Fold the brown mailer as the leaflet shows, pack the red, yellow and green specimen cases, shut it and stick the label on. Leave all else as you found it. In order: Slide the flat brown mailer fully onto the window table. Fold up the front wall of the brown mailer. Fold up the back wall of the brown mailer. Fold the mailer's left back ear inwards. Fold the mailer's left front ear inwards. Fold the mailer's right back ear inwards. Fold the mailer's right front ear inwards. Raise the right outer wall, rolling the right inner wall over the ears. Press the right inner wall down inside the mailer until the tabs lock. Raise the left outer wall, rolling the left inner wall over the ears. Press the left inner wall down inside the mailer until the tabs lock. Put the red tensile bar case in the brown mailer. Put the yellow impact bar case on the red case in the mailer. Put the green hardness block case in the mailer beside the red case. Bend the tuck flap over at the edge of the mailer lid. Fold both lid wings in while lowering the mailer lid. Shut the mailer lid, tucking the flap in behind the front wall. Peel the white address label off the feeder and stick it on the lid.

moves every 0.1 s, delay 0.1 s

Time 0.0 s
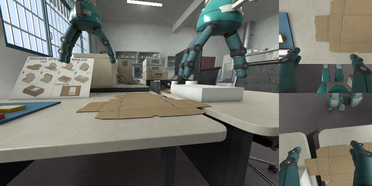C508 R544493309499600500400499490126t500425646i512574647m488574647e616448292 L458482329499600500600501510126t500575645i512426647m488426647e398437289 E495508

hold
E509507
E527523
E544538
E547540
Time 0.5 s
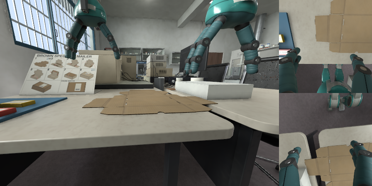C511 R549492306499600500400499497126t500425646i512574647m488574647e620447285 L465481332499600500600501503126t500575645i512426647m488426647e402435295 E499511

E532528
hold
hold
hold
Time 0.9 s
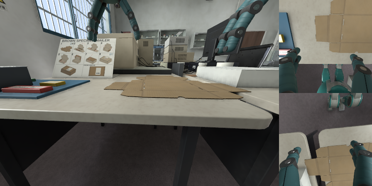C518 R559490299499600500401499510126t500425646i512574647m488574647e626445268 L479478336499600500599501490126t500575645i512426647m488426647e412433308 E507518

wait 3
R500499500 L500499500
R500494500e500503503 L500493500e501504504
R500485500e499502506 L500485499e502505506
R500479500501500500500e498497506 L500479499e503499505
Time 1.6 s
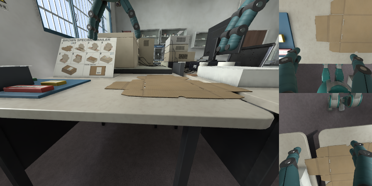C518 R559489298499600500401499511126t500425646i512574647m488574647e626445268 L480478336499600500599501489126t500575645i512426647m488426647e412434309 E507518

R500475500e497492505 L500474500501500500500e504494503
R500474500e496490505 L500474500e505491502
R500480500e497491504 L500481500e504491501
R500484500e497491503 L500484500e503491501
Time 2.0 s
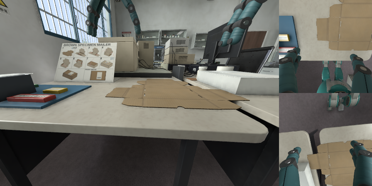C518 R559487298499600501401499511126t500425646i512574647m488574647e625451270 L479475335499600501599501489126t500575645i512426647m488426647e414440310 E507518

R500482500e497489502 L500481500e504489501
R500480500e497487502 L500480500e503487500
R500486500e497489501 L500487500499500500500e502489500
R500495500499500500500e497497502 L501496501e502499502
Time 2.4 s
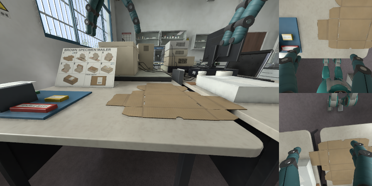C518 R559487297499600501401499511126t500425646i512574647m488574647e624456270 L479475334499600501599501489126t500575645i512426647m488426647e415444309 E507518

R500500500e498504503 L500501501e502504503
hold
hold
R500499500
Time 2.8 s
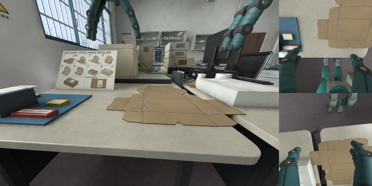C518 R559490296499600500401499511126t500425646i512574647m488574647e623459270 L479478334499600500599501489126t500575645i512426647m488426647e415448309 E507518

Rt500501500i500499500m500499500 Lt500498500i500502500m500502500
R506503513505511505500t500510500i500490500m500490500e511492483 L500504505501495499500t500490500i500510500m500510500e497496498
R515507531512527512500t500512500i500488500m500488500e522491465 L500509511503487498500t500488500i500512500m500512500e493489495
R521509542520532515500t500511500i500489500m500489500e525496456 L500511513504482498500t500489500i500511500m500511500e492488494
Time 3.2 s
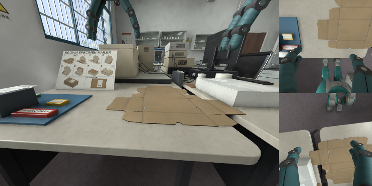C518 R559490299496600503402496517126t500428646i512571647m488571647e625458267 L479479335500600501600500492125t500572646i512429647m488429647e415447309 E507518

R522510545526529515500t500508499i500490499m500490499 L499511514504481497500t500492500i500511500m500511500e493495496
R521510546529523513500t500506500i500489500m500489500 L499512515504482497500t500494500i500511500m500511500
R521511547531517511500t500506500i500489500m500489500 L498513515504482497500t500494500i500511500m500511500
R520509548531512508500t500506500i500488500m500488500 L499512515505481497500t500494500i500511500m500511500
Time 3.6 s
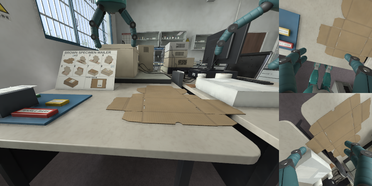C518 R568494319484590541421463549098t500441646i512556647m488556647e635457249 L479484341503600507598496520098t500559646i512444647m488444647e412445307 E507518

R520506548528510505500t500507500i500490500m500490500 L500512514505481497500t500493500i500509500m500509500
R519504548527508505500t500508500i500496500m500496500 L499512514504482497500t500493500i500504500m500504500
R519503548528504506500t500508500i500497500m500497500 L499512514504482497500t500492500i500504500m500504500
R516503540526497511500t500501500 L500511513504483498500t500500499i500501500m500501500
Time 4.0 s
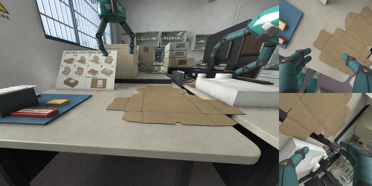C518 R577497342486562577434436540079t500448646i512545647m488545647e637461242 L479489348504599515588489546080t500552646i512455647m488455647e411447307 E507518

R513503529521490517500t500507500i500490499m500490499 L500510511503486498500t500492500i500510499m500510499
R511503523518485521500t500502500i500499500m500499500 L500509510503487498500t500498500i500501500m500501500
R510503521517483523500t500504500 L499509510503487498500t500496500
R510502520516483524500 L500509511503486498500
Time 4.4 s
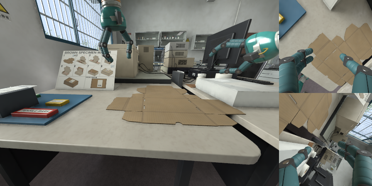C518 R583497357465529589451414509068t500454646i512539646m488539646e638470239 L478494353503598521574484565068t500546646i512460646m488460646e411450308 E507518

R510501520515481519500e491524523 L499510512504485498500
R509500519514478507500e487517533 L499511513504484498500t500499500
R507501517512477493500e484504540 L500512514504483497500
R507498515509478477500 L500512514504482497500
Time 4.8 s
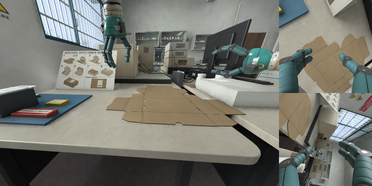C518 R587497364440500580475405481070t500455646i512542647m488542647e635479248 L478498357501596526560478577070t500545646i512457647m488457647e412452308 E507518

R506498512506481465500 L499513514504482497500e506511504
R505496509502486460500 L499513514504482498500
R503496506500489458500 L499512514504482498500
R503495505499490457500 L500511514505482497500
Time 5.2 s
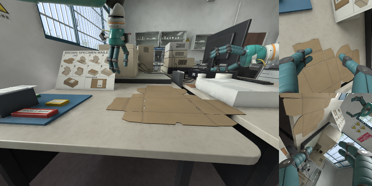C518 R588497370421525557446427458070t500455646i512543647m488543647e628470263 L478504365496595532532471590070t500544646i512457647m488457647e415456310 E507518

R503498506498490456500 L500513514505482497500
R501502507498490456500 L500513515504482497500
R500506507497490457500 L500512515504482497500
R500510506496490457500 L500512514504482497500
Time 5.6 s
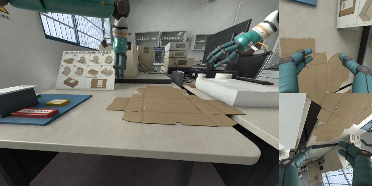C518 R589498372446571545420472448070t500455646i512543647m488543647e622454271 L478510371491593537505464593070t500544646i512457647m488457647e419459312 E507518

R500514506496490457500e471474523 L499513514504482498500
R499520506496489457500e469482524 L499513514505482498500
R499527506497489459500e469492525 L500512515505482497500
R499538504499490466500e475501521 L500512515504482497500
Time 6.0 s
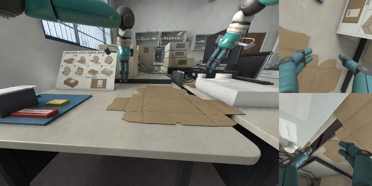C518 R590505375495593536427521435070t500455646i512543647m488543647e610444281 L477515378484591539478458588070t500544646i512457647m488457647e425463313 E507518

R499538503500491475500 L500510513504484498500
R500523502500495487500 L501506507503491499500
R500508500
hold
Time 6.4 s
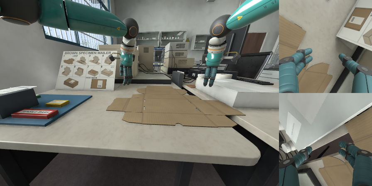C518 R590519376525590537448544427070t500455646i512543647m488543647e602446287 L477520383478589540458455579070t500544646i512457647m488457647e431466314 E507518

R500500499
R499505499t500505500i500494500m500494500 L500505500
R496520496t500511500i500488500m500488500 L500519499
R493532494t500511500 L500531499
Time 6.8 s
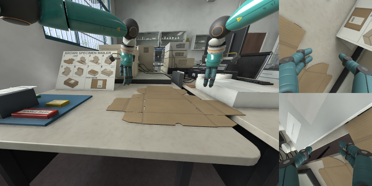C518 R591521376526589537448545427069t500456646i512542647m488542647e602447287 L477521383478589540458454578070t500544646i512457647m488457647e431466314 E507518

R494532494t500505499i500496499m500496499 L500530499
R496526496i500499500m500499500 L500523499
R498522498t500507498i500495499m500495499 L500518499
R500517499t500520495i500485497m500485497 L501515499
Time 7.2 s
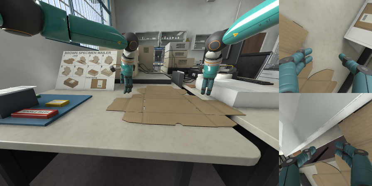C518 R588533373526589537448545427051t500465645i512533646m488533646e601452289 L477533382478589540458454578070t500544646i512457647m488457647e431472314 E507518

R500509500t500500501i500499500m500499500 L501508500
R500502500t500496502i500503501m500503501
hold
hold
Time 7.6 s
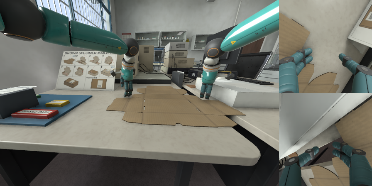C518 R588538373526589537448545427035t500474644i512526645m488526645e601455290 L477537382478589540458454578070t500544646i512458647m488458647e431474314 E507518

Rt500499500i500501500m500501500 L500504500
L500506500
Lm500498500
Li500497500
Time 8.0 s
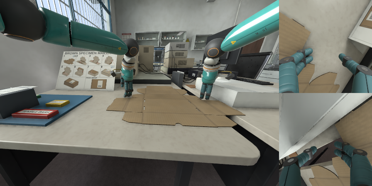C518 R588538373526589537448545427045t500468646i512531647m488531647e601455290 L477537382478589540458455579068t500544646i512459646m488459646e431475314 E507518

L499505501
Lm500496500
Li500496500
R498499499 L500503499
R496499496 L501502495i500495501m500495501
R491499485e505490495 L495502484
R486499473e509485491 L487502472m500494501
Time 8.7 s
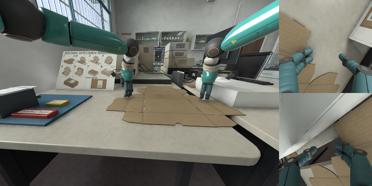C518 R587538372526589537448545427046t500468646i512531647m488531647e601454289 L478537381478589540458455579068t500544646i512459646m488459646e431475314 E507518

R483499467e511487491 L483503466i500495501
R483498467e509488491 L483503466i500494500e483500497
R484501467500500500500e508491492 L482504465m500495500e472498492
R483500468e507491492 L482504465499500500500
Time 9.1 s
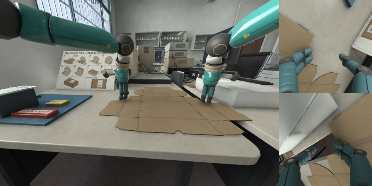C518 R581537359527589537448545427045t500468646i512529646m488530646e605448286 L472537368478589541458454578069t500544646i512458647m488458647e419474312 E507518

R483501466e505493494 L482504465m500495500
R483500467 L482503465
R483501467 L482503465m500494500
R483502468m500502501 L483504465i500495501
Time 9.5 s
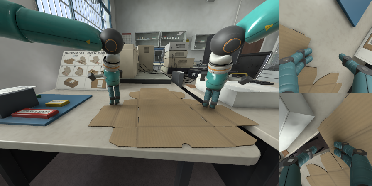C518 R574537344527589538449546428044t500468646i512530646m488529646e608445283 L465536354479589540458454578070t500544646i512457646m488457647e407472307 E507518

R483502468i500502501 L482504465
R483503467m500503501e498498501 L482504465i500494501
R483503466i500503501m500504501e495498503 L482504465
R485502469m500505501e496499503 L483503467
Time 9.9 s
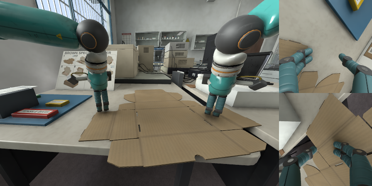C518 R566537330527589538448546428043t500468646i512528646m488528646e608444282 L458536339479589541457454578069t500544646i512459647m488458646e398472302 E507518

R490502481i500505501m500506501 L489503479i500492500
Ri500506501m500506501 L496504492
Rm500507501 Li500492500
Ri500506501
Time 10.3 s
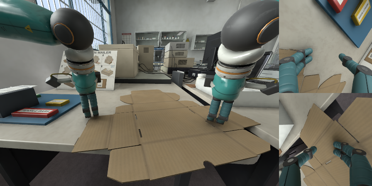C518 R562536321527589538448546428043t500468646i512528646m488528646e607443283 L454536330479589540457455578069t500544646i512458647m488457646e393471299 E507518

R501500502i500507501m500507501 L499503500i500491500
R505491513499498500500m500508501 L498501505
R509482527500496500500 L498498511500499501500m500494501e503495502
R513485539500493500500i500499500m500499500 L503498514500495501500
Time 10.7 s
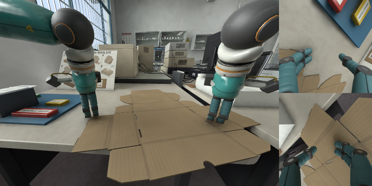C518 R563535323526589537449545427048t500468646i512533647m488533647e608442282 L454535331479589540458455579071t500544646i512456647m488455646e393470299 E507518

R515495546500490500500i500497500m500496500 L509499512500491501500m500501501
R516500549500489500500i500496499m500495499e500502501 L511499509501489500500i500502500m500504500
R516501547500489500500e497504504 L512499508501489500500i500504500m500505500
R512505539500490500500e496507506 L512500506500489500500i500505500m500504499
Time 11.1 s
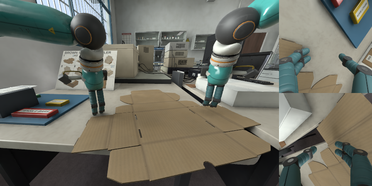C518 R569531342521589540459545421047t500468646i512532647m488532647e609441280 L457535336474589537449455573075t500544646i512451647m488453647e399471303 E507518

R509512528500493500500 L513502504500490500500i500505500
R505515516 L512504501
R502517506501499500500 L509506498500498500500
R500510501 L505505498
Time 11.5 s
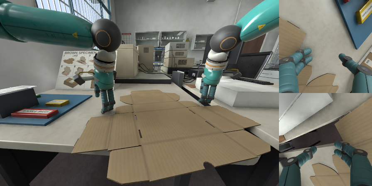C518 R572536355516589542468545417045t500468646i512531646m488530646e607446283 L462536337469589533440455566070t500544646i512457647m488457646e407474307 E507518

hold
R500503500m500503501 Li500496500m500496501
Li500495500
Rm500504502 Li500494500m500495501
R500502498m500505502 L502502499m500494501
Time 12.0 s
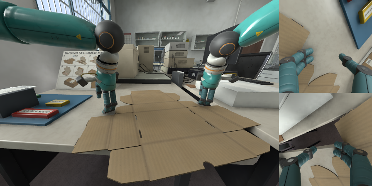C518 R573538356516589543468546417044t500468646i512531646m488528645e607447284 L463537337469589533439455566067t500544646i512460646m488460646e408475307 E507518

R500502495 L503502497i500493501m500493501
R497502484500503500500m500507502 L499502494500503501500
R494501473500506500500m500508502 L493502492500506501500i500493501m500492501
R491501468500506499500m500509503e503495496 L489503491500507500500i500493500m500492500
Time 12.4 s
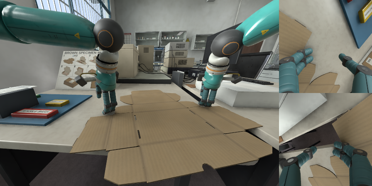C518 R572538351517589542466546418043t500468646i512529646m488526646e608447283 L463536335470589534441455567069t500544646i512458647m488459647e408474307 E507518

R489502467499506500500m500510502e500494498 L488504492500507500500
R490502467499507500500i500503501m500510502 L488504492500507501500
R490502468499507500500i500504501m500511501 L488504493500507501500
R489502468500507500500m500511501 L488505494499507501500
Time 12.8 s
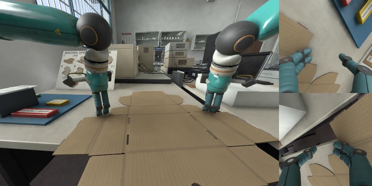C518 R568537339521589541459546421043t500468646i512528646m488527647e609444281 L460536333474589537447455572071t500544646i512456646m488456647e402473304 E507518

R489503468500507500500i500504501m500512501 L488505495499507501500
R488503468499507500500e493499505 L488504495500507501500
R488503471499507500500i500504501 L488504495500507502500i500497501m500496500
R493503481i500505501m500512501 L491504496
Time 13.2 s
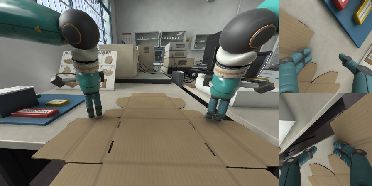C518 R563537324525589538450546426044t500468646i512529646m488529646e609444282 L455536331478589539455455577072t500544646i512455646m488456647e396471301 E507518

R498503492 L496505498500502501500m500497500
R500503497499501499500i500505501
hold
Ri500506501 Li500497501
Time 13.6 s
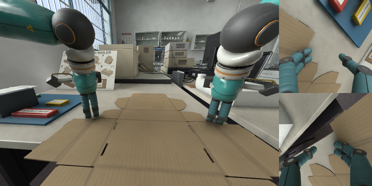C518 R562537322526589537448546428044t500468646i512529646m488530646e607444283 L455536330479589539457455578071t500544646i512457647m488456646e394470299 E507518

R501501499m500512502 L497502500
R502492500 L496494502m500497501
R503482502 L495483504i500497500
R501473501i500499500 L499472502i500501499m500502500e498482499
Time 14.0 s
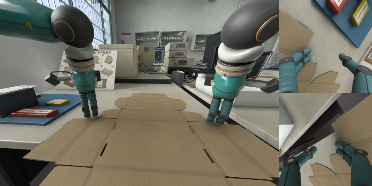C518 R563535322527589537448545427051t500468646i512534647m488538648e608443282 L454534330478589539457455579073t500544646i512454648m488453647e393470299 E507518

R498471498i500497499m500494499 L502471498i500503499m500504500e500482500
R498482498m500490499 L502482498
Lm500502500
R499500501i500499500
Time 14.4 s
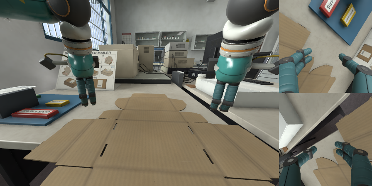C518 R562526321527589537449546427048t500468646i512532647m488534647e609438279 L454525330478589540458455579071t500544646i512456647m488456647e393464299 E507518

Ri500499500
R500500500 B499500500
B491499502
B477496506
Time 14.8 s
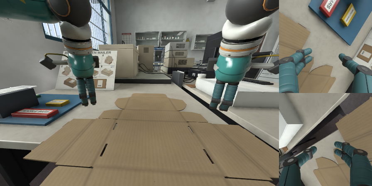C518 R562526321527589537449546427046t500468646i512531646m488531647e609438279 L454525330478589540458455579070t500544646i512457647m488457647e393464299 E507518

B462494509
B452492511
B448492512
B451492511
